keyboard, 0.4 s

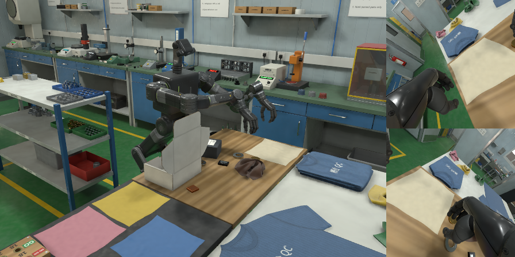R 340 700 1770, -1 100 0, 80 1 -61, 30, tips 15 25 124, 21 69 125, 4 70 125, -13 70 122, -28 71 109. L 478 699 1947, -1 100 0, -79 -1 61, 30, tips 15 -25 125, 21 -69 125, 4 -69 125, -13 -70 122, -28 -72 109. Base. Camera 1659, 0 36 93, 100 -1 0

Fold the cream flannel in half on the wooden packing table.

R> a1 r1 w1 x1 L> a1 r1 w1 B 41 6 0.0
